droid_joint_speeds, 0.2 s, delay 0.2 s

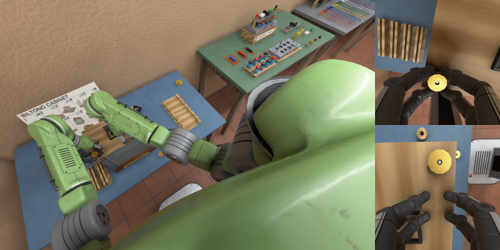R joints -30 4 59 43 131 134 -21, 496 44 1014, 0 0 -100, -100 -2 0, 19, tips 19 -18 146, 18 17 147, -18 19 147, -18 -19 146. L joints 1 -23 88 37 134 128 -125, 489 205 1015, 0 0 -100, 20 -98 0, 9, tips 18 12 147, 18 -13 147, -18 -13 147, -18 12 147. Torso joints 844. Base. Camera 83 -36 1672, 40 -26 -88, -56 -83 0

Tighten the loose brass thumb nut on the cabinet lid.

[0.00, 0.00, 0.00, 0.00, 0.00, 0.00, 0.00, 0.81, 0.000, 0.000, 0.000, 0.000, 0.000, 0.000, 0.000, 0.000, 0.000, 0.000, 0.000, 0.000, -0.01, 0.06, -0.22, 0.26, -0.10, 0.15, 1.33, 1.00, 0.002, 0.005, 0.007, 0.000, -0.009, 0.012, 0.000, -0.014, 0.014, 0.000, 0.005, 0.005, 0.000, 0.000, 0.000, 0.00]
